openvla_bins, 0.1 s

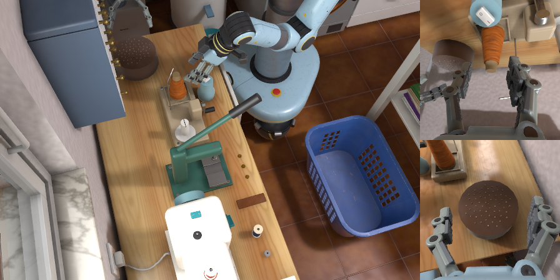R -256 -359 1339, 5 99 16, -99 7 -11, 104. L -54 -208 1241, -57 35 74, -1 90 -43, 55. Camera 1161, 2 -46 -89

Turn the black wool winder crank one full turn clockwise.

128 128 128 128 128 128 255 133 127 129 146 115 107 142
